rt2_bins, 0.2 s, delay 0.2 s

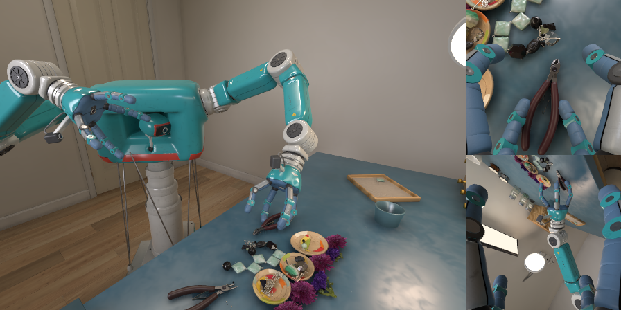R 514 73 232, 25 84 -48, -91 37 17, 126, tips 0 -73 123, 72 0 123, 0 73 123, -72 0 123. L 563 381 28, 49 -44 -75, -7 -88 47, 72, tips 0 56 123, 56 0 124, 0 -29 127, -31 0 126. Camera 990 261 333, -94 8 -33, 8 100 -1

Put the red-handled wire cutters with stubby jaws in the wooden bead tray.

0 128 128 128 128 128 128 0 128 128 128 128 128 128 128 128 128 128 128 128 128 128 132 128 128 130 140 128 128 128 128 128 128 128 128 128 128 128 128
